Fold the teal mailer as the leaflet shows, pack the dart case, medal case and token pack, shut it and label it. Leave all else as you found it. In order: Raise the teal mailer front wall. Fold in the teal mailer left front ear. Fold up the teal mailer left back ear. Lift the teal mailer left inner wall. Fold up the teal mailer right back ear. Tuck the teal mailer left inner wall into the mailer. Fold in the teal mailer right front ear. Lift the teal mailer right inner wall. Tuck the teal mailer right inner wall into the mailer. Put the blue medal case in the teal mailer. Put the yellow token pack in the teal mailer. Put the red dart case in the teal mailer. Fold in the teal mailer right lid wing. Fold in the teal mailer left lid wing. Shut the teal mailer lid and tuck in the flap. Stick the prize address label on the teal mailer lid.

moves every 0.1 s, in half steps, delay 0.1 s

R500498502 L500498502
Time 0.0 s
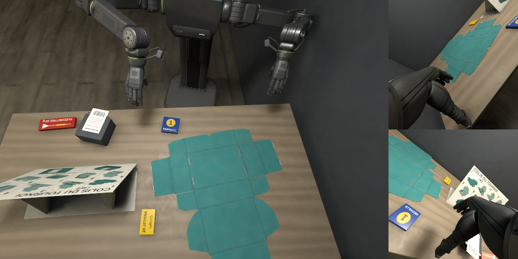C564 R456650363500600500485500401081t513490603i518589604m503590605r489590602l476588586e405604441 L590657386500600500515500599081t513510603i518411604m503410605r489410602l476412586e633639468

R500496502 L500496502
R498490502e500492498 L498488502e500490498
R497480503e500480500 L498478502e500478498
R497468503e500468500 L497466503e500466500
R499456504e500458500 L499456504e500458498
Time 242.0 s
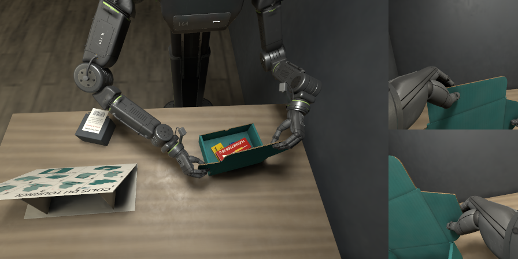C564 R519665294590543492494493400000t512535604i517545605m504545605r490545602l477541592e423619356 L568628304439567457474534590000t514464602i517453604m506457605r489458602l477457592e592643410

R506500526502544500500 Lr501505498
R511498525502544500500
R513500525500544500500
R515498524500544500500 Lt503478488m503511494r501503498
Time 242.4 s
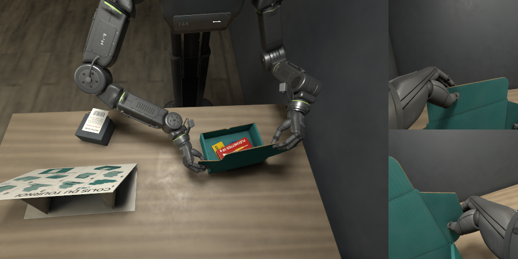C564 R519665297585543469468493405000t512536604i517545605m504546605r490546603l477541592e425620356 L568628304439567457474534590000t513464602i518453604m501457605r489459602l477457592e592643410

R517498522500544500500
R520498521502544500500t505528484m500491496
R522498521502542500500
R517500514500528500500 Lt501478489i499513494m500513493
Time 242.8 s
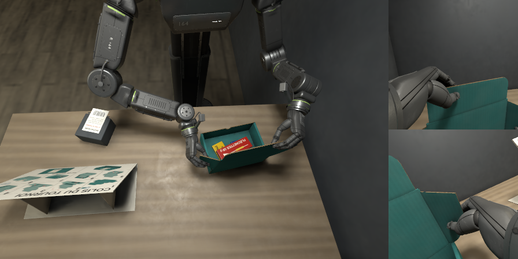C564 R521665300573544448445493417000t512536604i516546606m503546605r490546603l477541592e433627358 L569628304439567457474534590000t514464602i518453604m505457605r490459602l477457592e592643410

Rt504521490i500485494m501493497r500494497
R506500499500498498500t501508497i500495498m501498499r500498499
R503500497500486498500t500499500i499500500m500501500r500501500
R499500494500480498500i499501500m500501500r500502500l500502500
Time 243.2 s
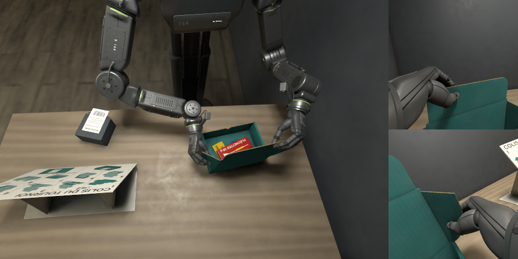C564 R521665300571543445442493419000t512535604i517547606m503547605r489546602l477541592e434628359 L569628305439567457474534590000t513464602i517453604m503457605r490459602l477457592e592643410

R500500492500478500500i500499500r501500500l500501500
R498500491500478500500t500499500i500500499m500500499r501500500l500502500
R495498493500476500500t500497500i500501499m500502500r501502500l500503500
R491498494500474500500t500490500i500510500m500508500r500504499l500512500
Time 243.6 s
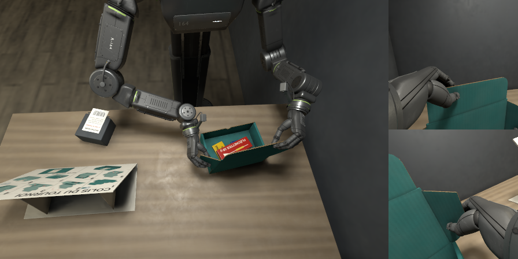C564 R521665299579543456455493411004t512533604i516549606m503549605r490549603l477544592e430625357 L569628304439567457474534590000t513464603i517453604m503457605r490458602l477457592e592643410

R490498491500472500500t500495500i501503499m500504500l500506500
R490498490500472500500t500492500i501506499m500506499r500509499l501511500
R488496489500470500500t500496501i501500500m500502500r500505500
R480494489502470500500t501492500i500506500m500507500r500508500l501510500
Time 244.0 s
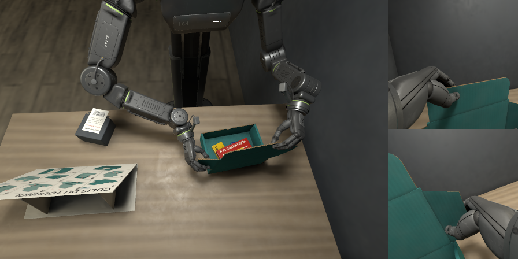C564 R520665298584543469468493405017t512526604i517555605m503555605r490557602l477555592e425621356 L568628304439567457474534590000t513464603i517453604m503457606r490458602l477457592e592643410

R470488489500470500500t501496500i500502500m500503500r500501500l500504500 L498498502500500500500t502479489m501513491
R448476492500472500500t500492500i500507500m500507500r500506500l500508500
R434470493500472500500t500497500i500502500m500501500r500501500l500502500
R436470483500470498500t500493500i500507500m500506500r500506500l500507500
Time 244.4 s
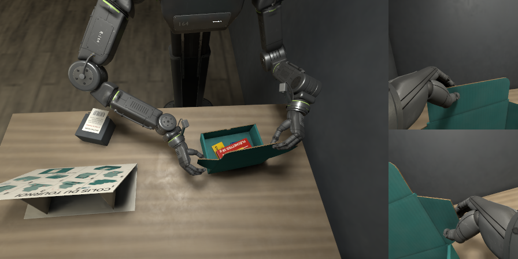C564 R512661296589543486488493401030t512518604i517560605m503561605r490561602l477563592e417615357 L568628304439567457474534590000t513464603i517453604m503457605r490458602l477457592e592643410

R452480467498466498500t500498500i500502500m500501500r500502500l500502500
R475498447498462500500t500493500i500506500m500506500r500506500l500506500
R487516431501462504500t500498500i500501500m500501500r500501500l500501500e571594533
R489530422503460505500t500494500i500505500m500505500r500505500l500505500e604578501
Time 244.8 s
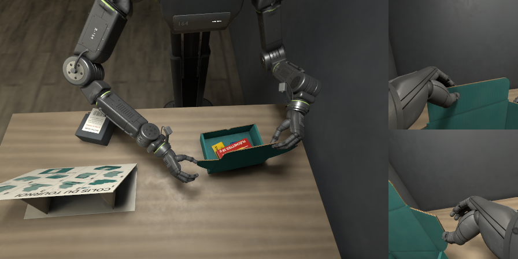C564 R508661288590544503507492401039t512513604i517565605m503565605r490566602l477568592e419623363 L568628304439567457474534590000t513464603i517453604m503457605r490459602l477457592e592643410

R496530421502460500500e623534456
R502516445501468496500t500497500e602506449
R504506474498482498500e559494466
hold
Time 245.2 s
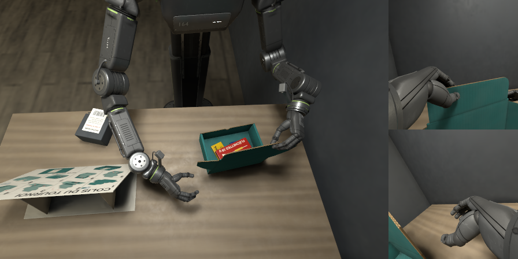C564 R507665278588543522527494404046t512510604i517568605m503569605r490569602l477571592e435627357 L568628304439567457474534590000t514464603i517453604m503457605r490459602l477457592e591643410

hold
hold
hold
R500498500
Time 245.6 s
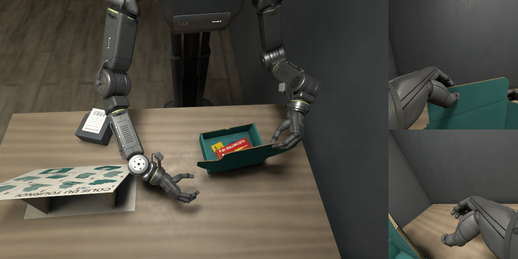C564 R507665278587543522527493404046t512510604i517568605m503569605r490569602l477571592e436627357 L568628304439567457474534590000t514464603i517453604m503457605r490459602l477457592e591643410

hold
L502498502t501479489m501514491
L503498503
hold
hold
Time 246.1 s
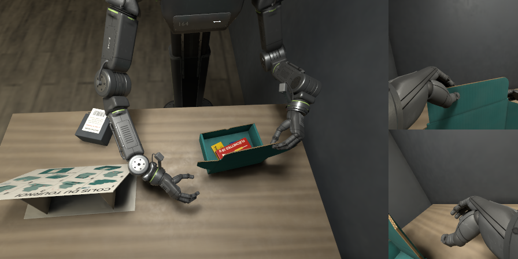C564 R507665278587544522527493404046t512510604i517568605m503569605r490569602l477571592e436627357 L568628304439567457474534590000t514464603i517453604m503457605r490459602l477457592e592643410

hold
R528500529500506500500t500499500i500501500m500501500r500501500l500501500
R553500555500510500500t500498500i500502500m500502500r500502500l500502500
R556496577 Lt500480490r500502499
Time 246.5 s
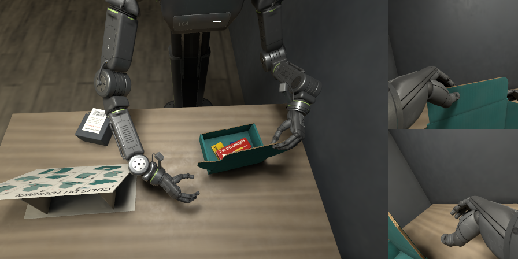C564 R509665280588544520526493404047t512510604i517569605m503569605r490570602l477572592e434629359 L568628304439567457474534590000t514464603i517453604m503457605r490459602l477457592e592643410

R537494580
R525494578
R529496572
R543496561t501498500e484492500
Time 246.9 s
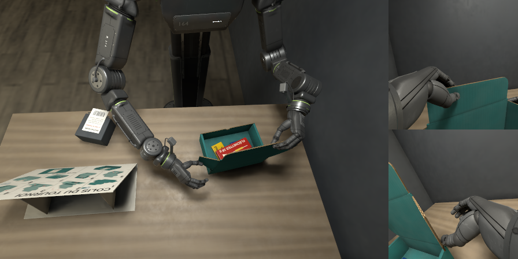C564 R516664293588544517523493403048t512510604i517570605m503570605r490571602l477573592e426629364 L569628304439567457474534590000t513465603i517453604m503457605r489459602l477457592e592643410

R552498549e497488487
R542498532e504490484
Rt502497501
Rt503496501
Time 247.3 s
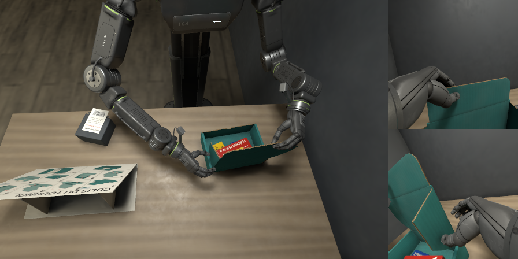C564 R524664300588544518523493403048t511510604i517570605m503570605r490571602l477573592e426628363 L569628304439567457474534590000t513465603i517453604m503457605r489458602l477457592e592643410

L498498502
hold
R503498503500502500500t502500500i500498500m500498500r500498500l500499500
R524498512500504500500t501502500l500497500
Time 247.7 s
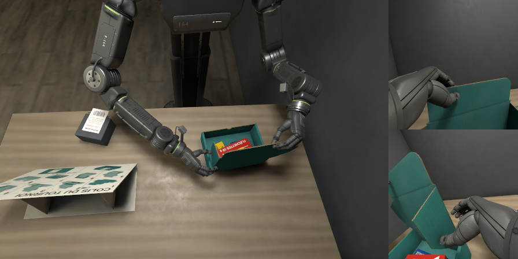C564 R524664300588544518523493403051t512507605i517570605m503570605r490571602l477573592e426628362 L569628304439567457474534590000t513465603i517453604m503457605r489458602l477457592e592643410

R541496518500508500500i500496500m500495500r500495500l500497500
R545498517t500503500l500497499
R535498508t501503500i500495500m500495500r500495500l500497499
R528500502t501504500i500496500l500496500
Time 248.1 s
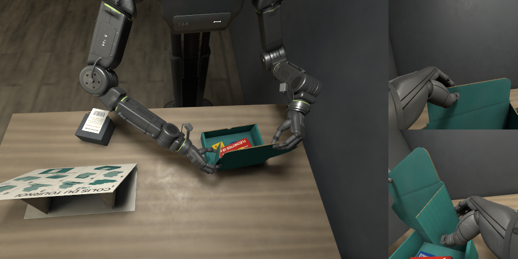C564 R530664302589543515520493402044t512509605i517567605m503566605r490566602l477569592e428620354 L569628304439567457474534590000t513465603i517453604m503457605r489458602l477457592e592643410

R523500499t501501500i501500500m500495500r500495500l500495500 Lm501515490r501503499
R521500499t501505500i500498500m500499500r500495500l500494500
R519500498t501507499i500497499
R517500498t501508499i500495500m500499500r500496500l500496500
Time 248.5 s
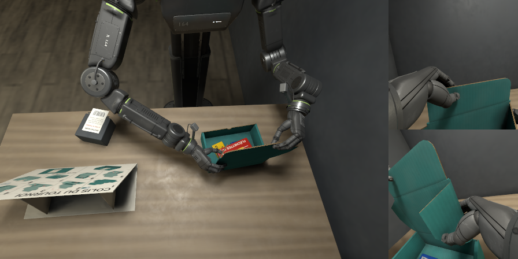C564 R534664302589543515520493402038t512513605i518564605m503562605r490561602l477563592e431619351 L569628304439567457474534590000t513465603i517453604m504457605r490458602l477457592e592643410

R515500495t501507499i500495500m500497500r500496500l500496500
R512498494t501506500i500496500l500496500
R510498494t501506499i500496499m500497499r500497500l500496500
R507500495t501506499i500496499m500497499r500497500l500497500
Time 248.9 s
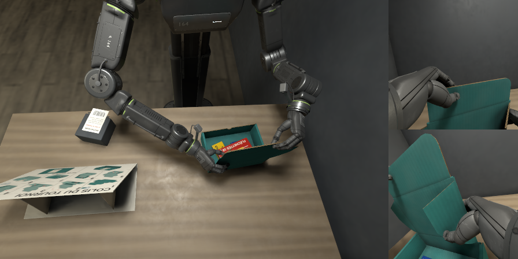C564 R537665301589544515520493402028t512518604i518558605m503560605r490556602l477558592e433619351 L569628304439567457474534590000t513465603i517453604m504457605r490458602l477457592e592643410

R509500496m500497500r500497500l500497500
R507500495i500498500
R507500495t501504500m500498500r500498500l500498500
Rt501505500i500498500m500498500r500498500
